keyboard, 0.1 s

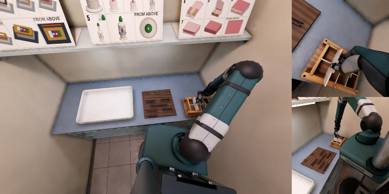R 482 837 401, -6 84 -53, 18 53 83, 0, tips 36 40 123, 20 43 118, 5 36 71. Base. Camera 964, 0 88 48, 100 0 0

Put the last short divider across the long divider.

> f6
